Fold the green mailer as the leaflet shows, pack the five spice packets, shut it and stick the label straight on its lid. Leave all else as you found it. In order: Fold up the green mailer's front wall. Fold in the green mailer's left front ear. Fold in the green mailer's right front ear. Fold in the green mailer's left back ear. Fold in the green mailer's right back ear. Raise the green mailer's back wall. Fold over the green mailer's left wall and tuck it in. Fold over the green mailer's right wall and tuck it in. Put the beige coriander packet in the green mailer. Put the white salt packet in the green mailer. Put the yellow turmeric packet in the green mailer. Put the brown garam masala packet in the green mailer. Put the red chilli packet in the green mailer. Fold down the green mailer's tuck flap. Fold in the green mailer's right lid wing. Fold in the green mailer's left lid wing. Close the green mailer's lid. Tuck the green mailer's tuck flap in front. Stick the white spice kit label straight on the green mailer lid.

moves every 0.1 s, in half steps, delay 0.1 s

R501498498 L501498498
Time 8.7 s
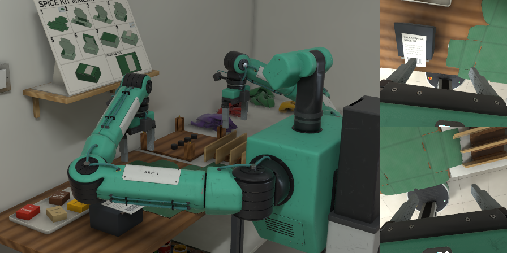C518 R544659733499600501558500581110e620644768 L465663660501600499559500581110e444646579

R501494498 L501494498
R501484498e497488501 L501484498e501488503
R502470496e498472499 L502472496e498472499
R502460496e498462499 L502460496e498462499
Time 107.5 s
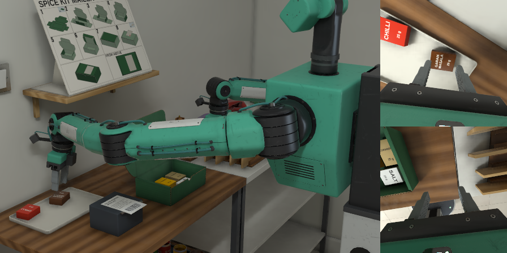C518 R530682736500600500554500584060e612644777 L399697678486599504525499597051e461630600

L503524499
L503524499
L503524499
L501524498
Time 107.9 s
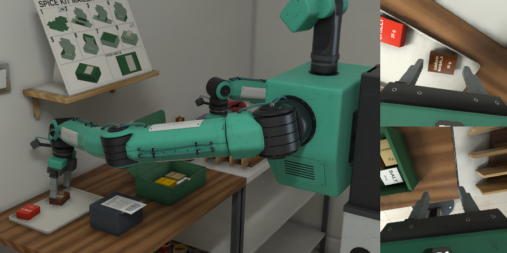C518 R530682736500600501554500584060e612644777 L399704678487599504525499597082e462634602

L501522498
L503518499
L503510499500500500500e504500515
hold
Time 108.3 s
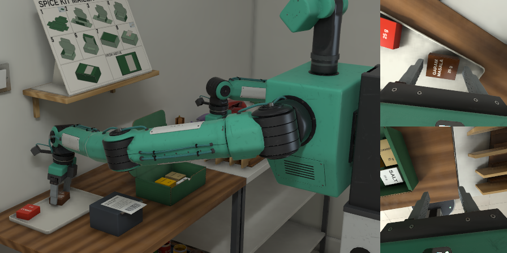C518 R530682736500600501554500584060e612644777 L399708678487599504525499597082e463636603

hold
hold
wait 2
L502496496
L502496494
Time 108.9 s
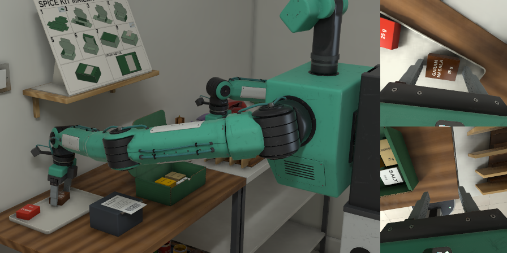C518 R530682736500600501554500584060e612644777 L399709678487599504525500597082e463635604

hold
hold
hold
L503498499500500500464
hold
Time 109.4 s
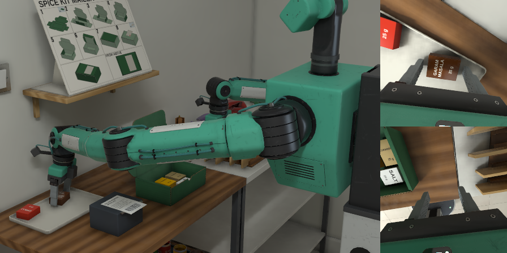C518 R530682736500600501554500584060e612644777 L399708678487599504525500597082e463635603

hold
hold
hold
hold
L502482496
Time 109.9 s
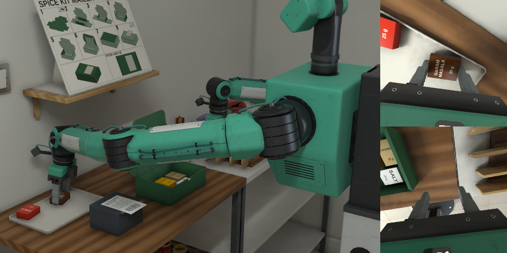C518 R530682736500600501554500584060e612644777 L399708678487599504525500597058e463635603

L502454496
L518436493
L547436481
L574446471500502500500
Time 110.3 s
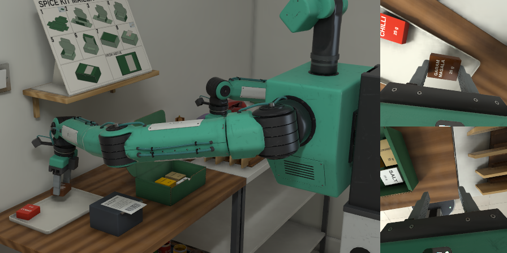C518 R530682736500600500554500584060e612644777 L402699677486599504524500597058e461631599

L594464464500508500500e487482418
L603474463501510498500e492488427
L604470466499512497500e496488437
L605464469499512497500e499488447
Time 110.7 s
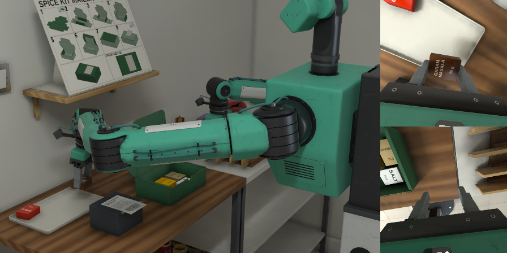C518 R530682735500600500554500584060e612644777 L422691670486599505530499595058e458627581

L603460468499512497500e500486454
L603468468499512497500e501488461
L608484472500512500500e503498468
L610500488500512500500e502506486
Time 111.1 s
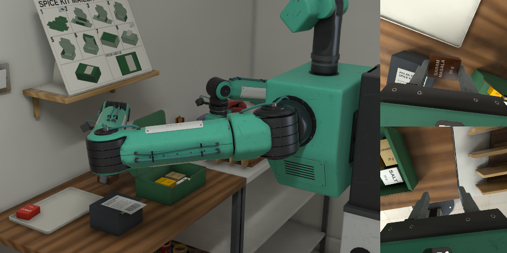C518 R530682735500600500554500584060e612644777 L445683663487599506539500592058e458624568

L609508510499512497500e499510517
L605510534499512497500e497512547
L597510557500512500500e497512573
L591508567500512500500e500512587
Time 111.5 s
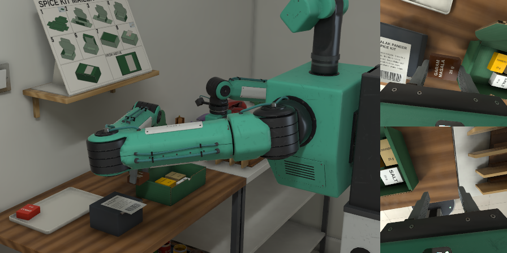C518 R530682735500600501554500584060e612644777 L470685670487599507548500588058e458626575

L585506571500512500500e504514591
L581508574501508498500e511518596
L580516578501504498500e517520598
L559516560e516514579
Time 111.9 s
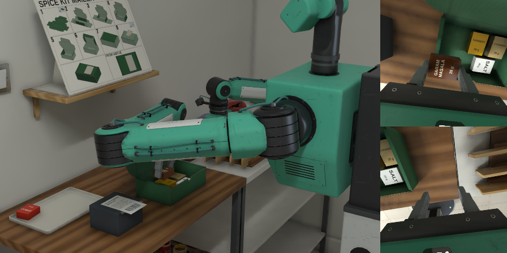C518 R530682735500600501554500584060e612644777 L488688686489599507553500585058e460629596

L528508527
hold
hold
hold
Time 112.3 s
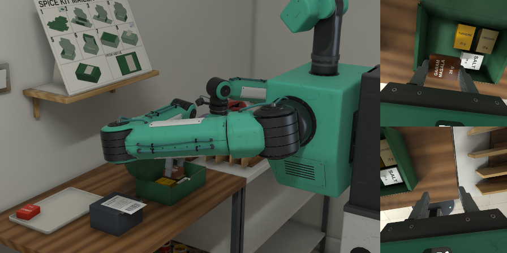C518 R530682736500600500554500584060e612644777 L492689690489599508553500585058e461630601

hold
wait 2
L499498497
hold
hold
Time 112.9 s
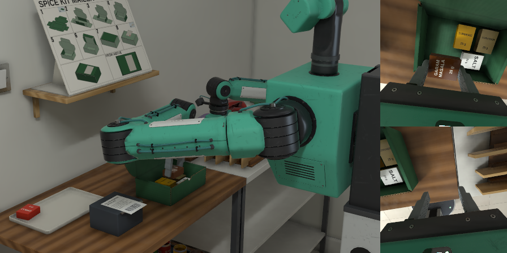C518 R530682736500600500554500584060e612644777 L491689690489599508553500585058e461630601

hold
L497530501
L495562502
L497570501
L500562500
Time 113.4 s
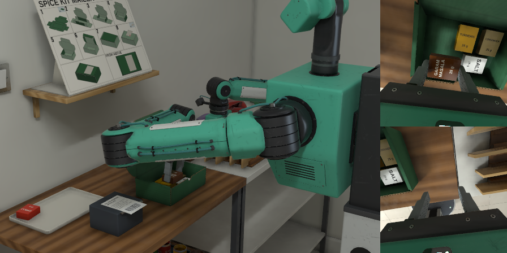C518 R530682736500600500554500584060e612644777 L491698691489599507553500585058e462636601

L501546498
L502534496
L501516498
L501504498
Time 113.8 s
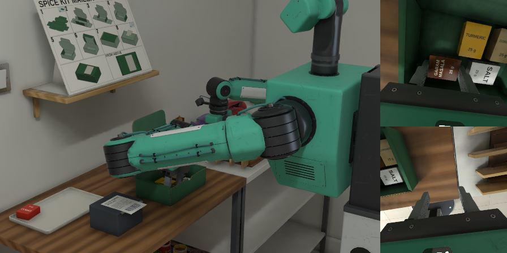C518 R530682736500600500554500584060e612644777 L491708691489599508553500585058e463640601

hold
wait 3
L502496496
hold
hold
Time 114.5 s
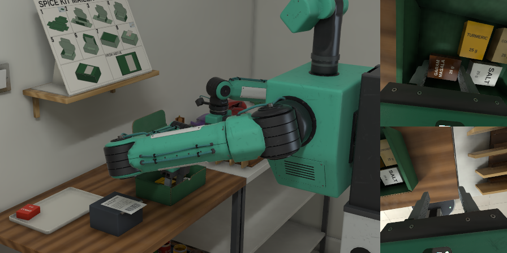C518 R530682736500600500554500584060e612644777 L491708691489599508553500585058e463640601

hold
L499500497500500500514
L499500497500500500508
L502498496
hold
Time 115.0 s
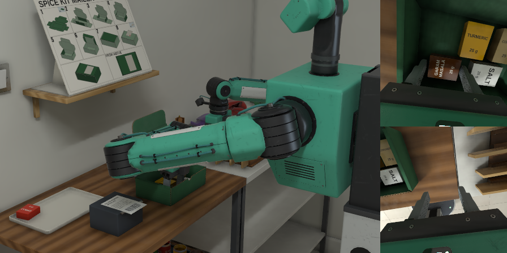C518 R530682736500600500554500584060e612644777 L490708691489599508553500585066e463640601

L503470497e495478502
L507424494
L497398481
L477406462500498500500
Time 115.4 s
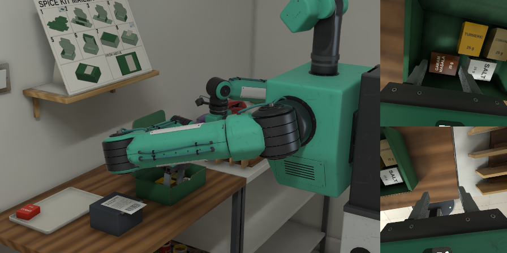C518 R530682736500600500554500584060e612644777 L491700690489599508553499585066e462635601

L452432445500496500500
L430468429500494500500e485474418
L418490421500494500500e490484407
L413494419500494500500e495486404
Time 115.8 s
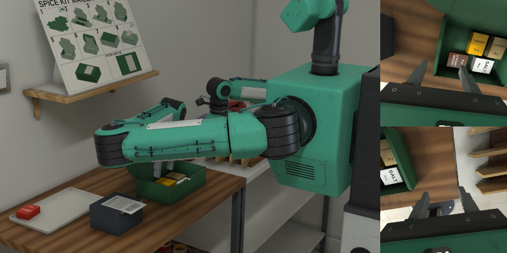C518 R530682736500600500554500584060e612644777 L481686679488599508551499586066e458627587

L409494428
L401490442500496500500
L393490461500494500500
L389490479499494502500
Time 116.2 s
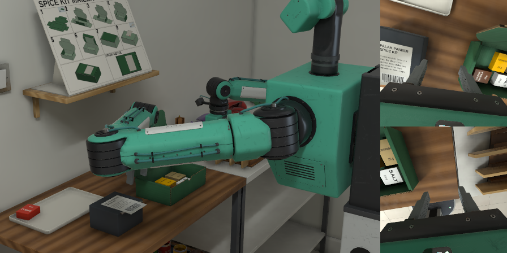C518 R530682735500600501554500584060e612644777 L460684664488599508548499588066e458625568

L387496491499494502500
L386504497499494502500e498496514
L388514493500494500500e498498521
L388520487500494500500
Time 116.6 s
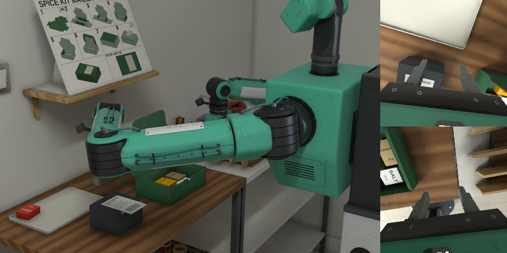C518 R530682736500600501554500584060e612644777 L435684661488599507544499590066e458624566

L389524481499494502500
L389526479501494503500
L391526480501496503500
L393526480499496502500
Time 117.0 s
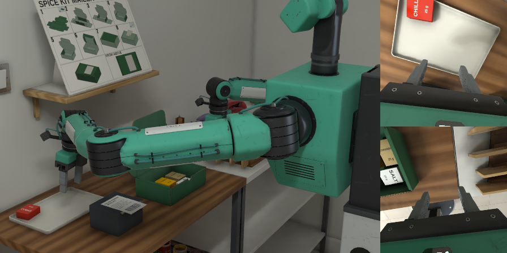C518 R530682735500600501554500584060e612644777 L407691656488599506539499592066e458627573

L396526479499496502500
L399524481
L417520486
L459512493
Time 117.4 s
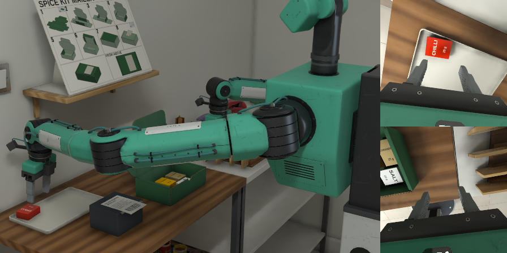C518 R530682735500600501554500584060e612644777 L383696652488599506538499593066e459629588

L492502499
hold
hold
hold
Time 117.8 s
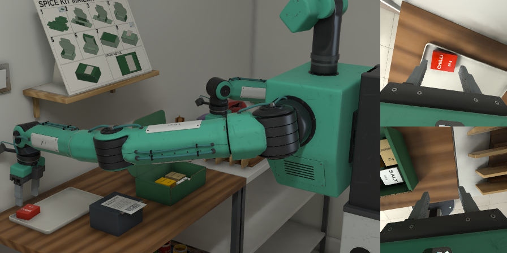C518 R530682735500600501554500584060e612644777 L380697651487599506538499593066e459630590

hold
L504498502
L506498502
hold
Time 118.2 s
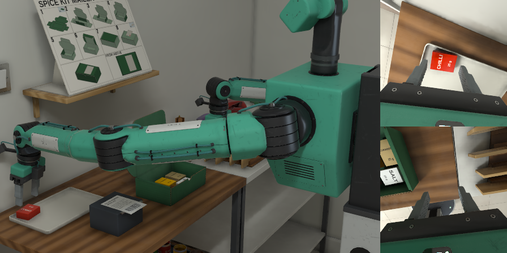C518 R530682735500600501554500584060e612644777 L380697652487599506538500593066e459630590

hold
L504522500500502500516
L506542501
L506540501
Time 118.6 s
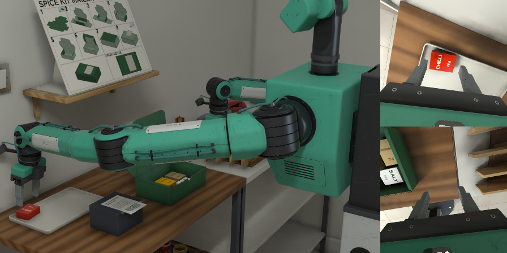C518 R530682735500600501554500584060e612644777 L380699652487599506538500592074e459631591

L504526502
L503516499
L502510496e503500519
hold
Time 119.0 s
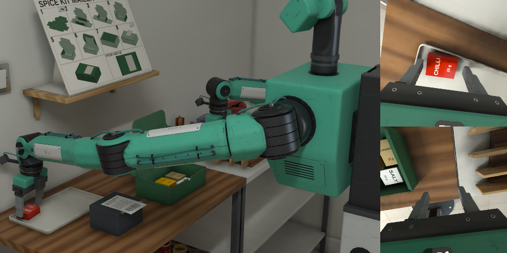C518 R530682735500600501554500584060e612644777 L381707653487599506539500592082e460634593

L503498499
hold
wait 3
L503496497
L504496495
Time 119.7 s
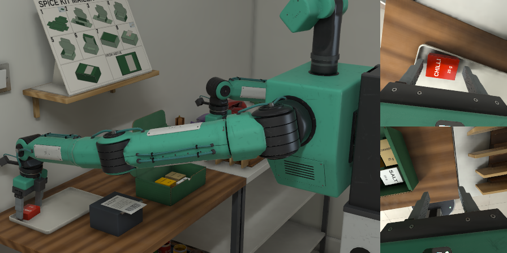C518 R530682735500600501554500584060e612644777 L381708653487599506539500592082e460634593

hold
hold
hold
L503496499500500500464
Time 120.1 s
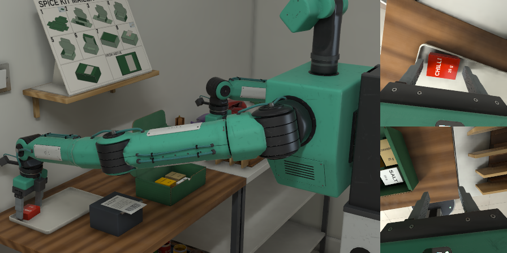C518 R530682735500600501554500584060e612644777 L381707652487599506539500592082e460634593

hold
hold
hold
L503486499
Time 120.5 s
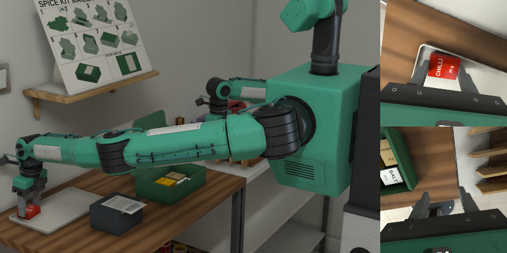C518 R530682735500600501554500584060e612644777 L381707652487599506539500592058e460634593

L503462497
L519442502
L551436509
L581444515
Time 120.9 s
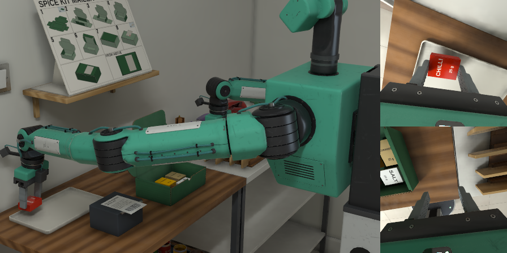C518 R530682735500600500554500584060e612644777 L386697653487599506538500592058e458629585

L601462517501504498500
L612476522501506498500e499490452
L613480525501506498500e500488465
L612478522501506498500e499490476
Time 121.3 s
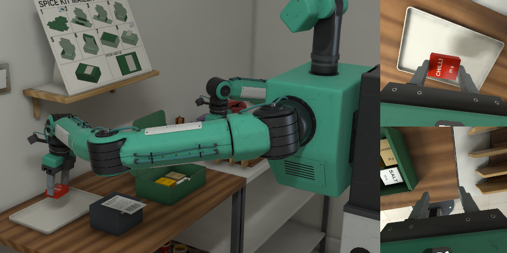C518 R530682735500600501554500584060e612644777 L406691657487599506541500591058e458627574

L613478520501506498500
L616474513498506499500
L615470501498506499500
L613476496501506498500
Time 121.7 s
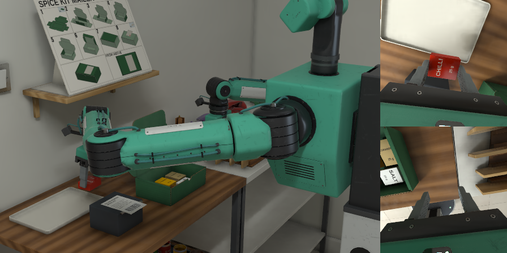C518 R530682735500600500554500584060e612644777 L430686661487599506545500589058e458624567

L616488499501506498500e501496494
L615500510e499500508
L614508523499506497500e497510532
L612512539499508497500e496512550
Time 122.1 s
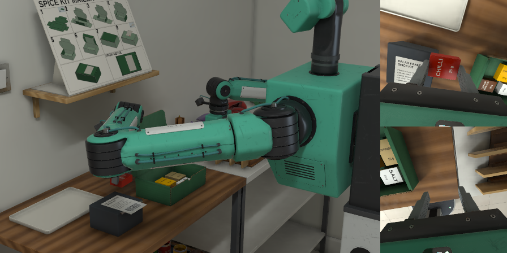C518 R530682735500600501554500584060e612644777 L459684663488599507549500587058e458624567

L600508556500506500500
L595506567500504500500
L589506573501504498500
L582508577501504498500e509512600
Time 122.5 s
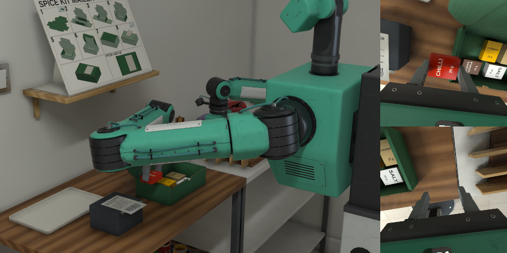C518 R530682736500600501554500584060e612644777 L477686675488599507552500585058e458626579

L579516580
L561516561
L528508525
L506500502
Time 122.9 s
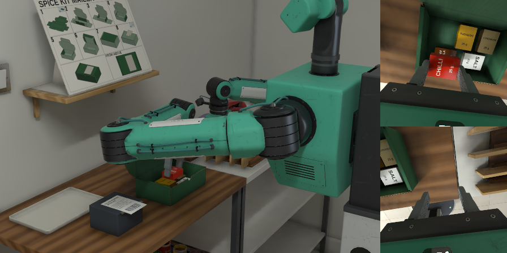C518 R530682736500600500554500584060e612644777 L492689690489599507553500585058e461630600

L500498496
hold
hold
hold
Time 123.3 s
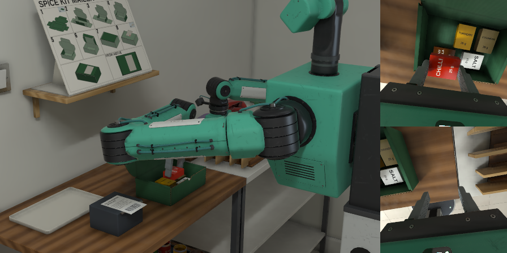C518 R530682735500600501554500584060e612644777 L492689690489599508553499585058e461630601

L499498497
hold
hold
hold
L497506501
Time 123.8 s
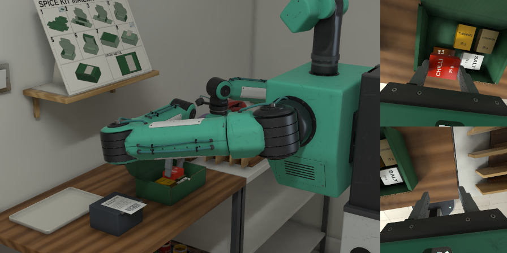C518 R530682736500600500554500584060e612644777 L492689690489599508553499585058e461630601

L495516502
L496534500
L500550500
L501548498
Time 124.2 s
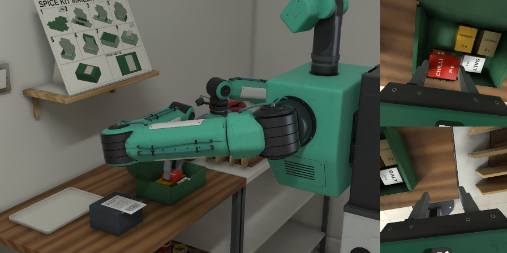C518 R530682736500600500554500584060e612644777 L490694690489599507553500585058e461632601

L501534498
L501514498
hold
hold
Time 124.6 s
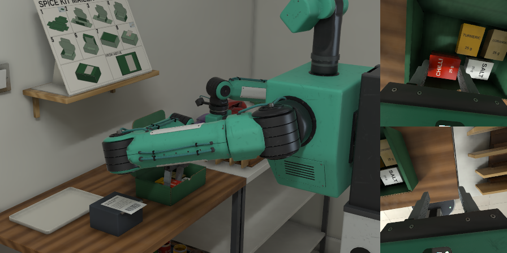C518 R530682736500600500554500584060e612644777 L491702691489599508553500585058e462637601

hold
hold
L501500498e499494502
Re498496499 Le501492503
R501500498e499492497 Le502492501
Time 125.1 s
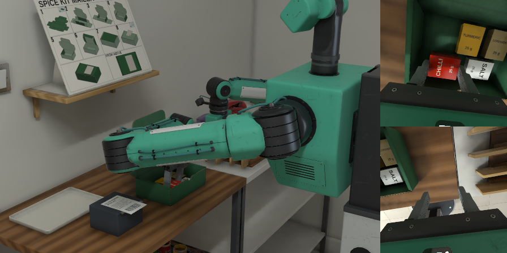C518 R530682736500600500554500584060e612643777 L491702691489599508553500585058e462636601

Re499488497 Le504492502
Re502486496 Le504490502
Re502484496 Le504486502
R503500497e502482494 Le506484502
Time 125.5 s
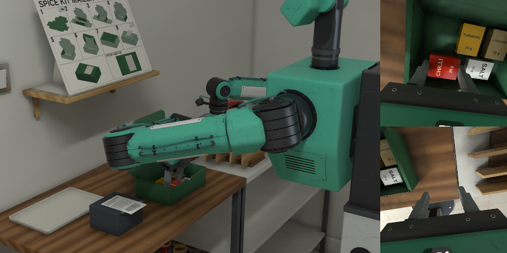C518 R530682736500600500554500584060e613640777 L491702691489599508553500585058e463633601

Re502478494 L501500498e506484501
Re501476494 Le508484501
Re501476494 Le508482501
R501498498500500500500e501476494 Le507480503
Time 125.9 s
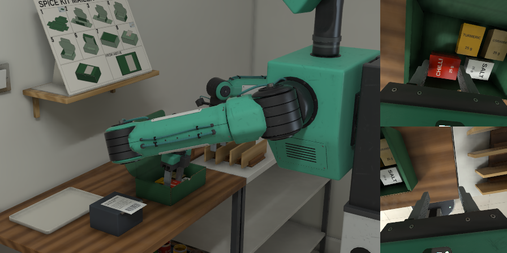C518 R530682736500600500554500584060e614635775 L491702691489599507553500585058e464629601

Re501476494 L501498498e507480503
Re501476494 Le507480503
Re499478493 Le507482503
R502498496e498482495 Le507486503
